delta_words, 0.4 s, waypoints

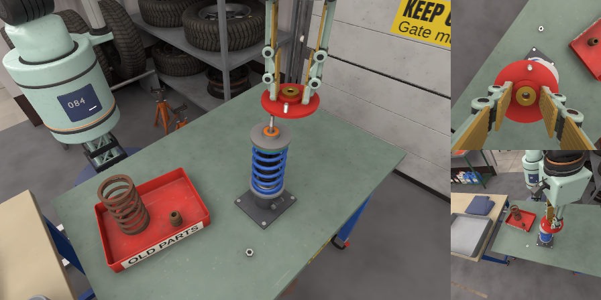R 107 281 438, 2 100 -1, -94 2 33, 47. Camera 665, -4 71 70, 100 6 0

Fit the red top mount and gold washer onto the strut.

R left 31 down 19 away 1 tipleft 1 close 9
